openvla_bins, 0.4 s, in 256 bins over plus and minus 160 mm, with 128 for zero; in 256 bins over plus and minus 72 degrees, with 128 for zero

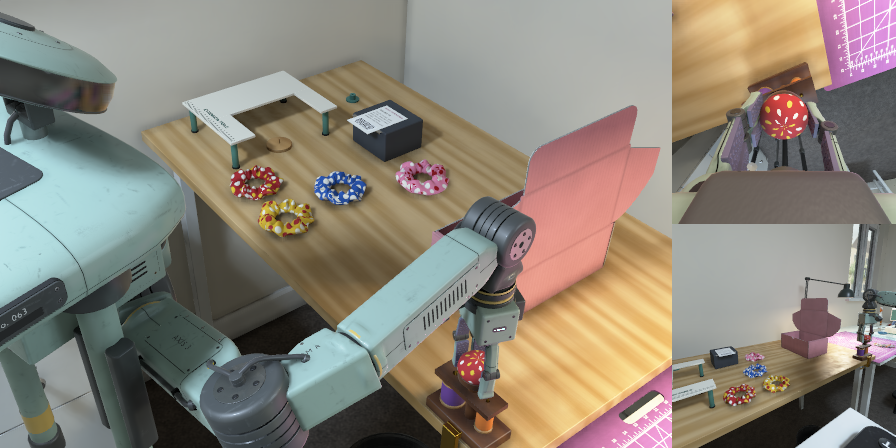R 199 205 1100, 1 80 60, 24 58 -78, 53. Base. Camera 943, -1 -80 -60

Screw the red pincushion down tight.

128 129 128 128 138 135 100 128 128 128
